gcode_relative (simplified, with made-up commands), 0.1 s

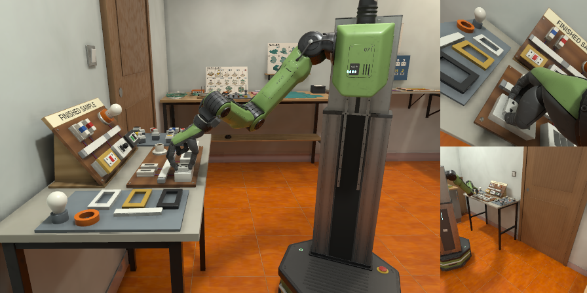R 527 -467 856, 1 -3 -100, 42 -91 3, 26, tips 15 27 124, 24 68 125, 7 68 125, -10 43 55. Base. Camera 1335 51 1200, -86 -41 -28, -43 90 -1

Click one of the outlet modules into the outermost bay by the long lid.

G91 G1 X0.1 Y-0.1 Z-3.7 A0.0 B0.0 C0.0 S11.0
M100 (thumb) 0.9 1.1 -1.1
